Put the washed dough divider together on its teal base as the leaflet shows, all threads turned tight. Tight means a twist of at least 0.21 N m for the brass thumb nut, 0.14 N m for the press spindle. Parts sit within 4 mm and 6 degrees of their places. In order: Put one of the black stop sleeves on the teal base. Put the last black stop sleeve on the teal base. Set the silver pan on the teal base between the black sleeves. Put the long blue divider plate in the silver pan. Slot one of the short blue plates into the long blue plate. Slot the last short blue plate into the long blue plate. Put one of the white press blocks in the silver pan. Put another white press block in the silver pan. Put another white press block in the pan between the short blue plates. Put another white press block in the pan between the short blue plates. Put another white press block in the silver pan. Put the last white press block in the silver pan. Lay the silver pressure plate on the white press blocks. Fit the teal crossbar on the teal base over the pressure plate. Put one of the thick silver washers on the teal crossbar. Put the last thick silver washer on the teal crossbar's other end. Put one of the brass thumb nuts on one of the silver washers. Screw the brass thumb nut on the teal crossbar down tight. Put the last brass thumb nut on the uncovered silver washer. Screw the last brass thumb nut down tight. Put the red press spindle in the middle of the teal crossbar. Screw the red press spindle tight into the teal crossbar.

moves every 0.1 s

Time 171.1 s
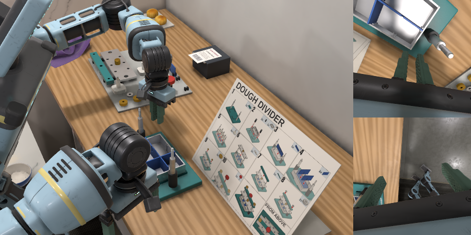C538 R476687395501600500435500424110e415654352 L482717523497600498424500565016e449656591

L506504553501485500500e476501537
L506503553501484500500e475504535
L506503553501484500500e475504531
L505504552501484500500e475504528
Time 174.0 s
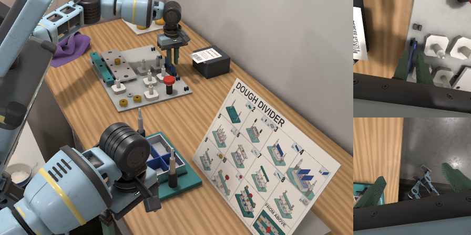C538 R476687395501600500435500424110e415654352 L493731629499600500408499461016e417666624

L500516499500500499500
L500514500
L500509501
L500505500
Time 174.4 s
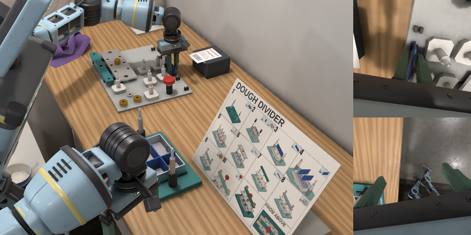C538 R476687395501600500435500424110e415654352 L493736629500600500408500461016e417668624

hold
hold
hold
L500500500500500500484
hold
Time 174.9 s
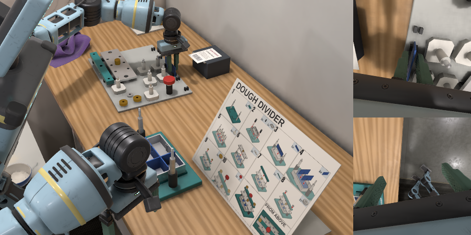C538 R476687395501600500435500424110e415654352 L493736629500600500408500461011e417668624

hold
hold
L500498500
L500494500
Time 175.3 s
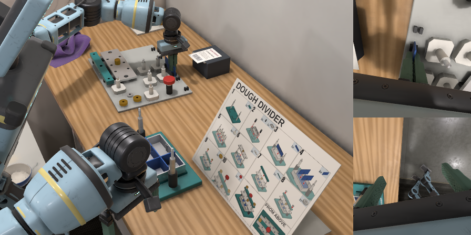C538 R476687395501600500435500424110e415654352 L493736629500600500408500461002e417668624

L500486500
L500475500
L500467496500501500500
Re500500500 L498463489500504500500e497486501
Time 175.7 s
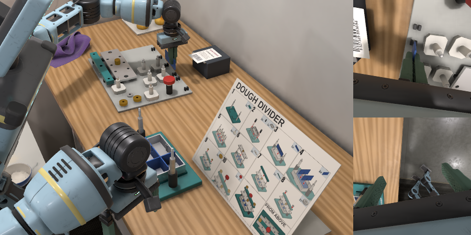C538 R476687395501600500435500424110e415654352 L493726628500600500408500461002e416666625

L496467478500508500500
L494475465500512500500
L492483455500514501500
L492486450500516501500
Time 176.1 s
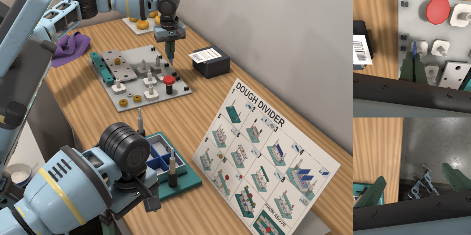C538 R476687395501600500435500424110e415654352 L491715614500600501403500476002e414662625

L492488448500517500500
L492488448499517500500e505492496
L491488449499517501500e509490494
L491488448499517501500e512491492
